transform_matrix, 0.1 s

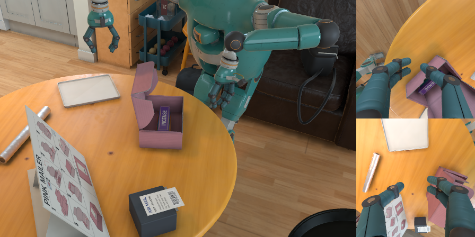R 637 -132 297, 1 -1 -100, -86 51 -1, 47, tips 0 -33 145, 12 32 147, -12 31 147. L 472 283 161, 20 -3 -98, 96 -18 21, 19, tips 0 18 145, 12 -17 147, -12 -17 147. Base. Camera 1492 882 970, -63 -48 -60, -63 78 4
right matrix: -0.514 -0.857 0.008 0.637 -0.858 0.514 -0.012 -0.132 0.006 -0.013 -1.000 0.297; gripper: 0.047; thumb: 0.000 -0.033 0.145; index: 0.012 0.032 0.147; middle: -0.012 0.031 0.147
left matrix: 0.182 0.962 0.204 0.472 0.983 -0.180 -0.029 0.283 0.009 0.205 -0.979 0.161; gripper: 0.019; thumb: 0.000 0.018 0.145; index: 0.012 -0.017 0.147; middle: -0.012 -0.017 0.147
base: 0.000 0.000 0.000

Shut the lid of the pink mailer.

right matrix: -0.514 -0.857 0.008 0.637 -0.857 0.514 -0.013 -0.131 0.007 -0.014 -1.000 0.297; gripper: 0.048; index: 0.012 0.031 0.147
left matrix: 0.182 0.962 0.204 0.472 0.983 -0.180 -0.030 0.284 0.008 0.206 -0.979 0.160; gripper: 0.018; index: 0.012 -0.018 0.147; middle: -0.012 -0.018 0.146
base: 0.000 0.009 -0.008
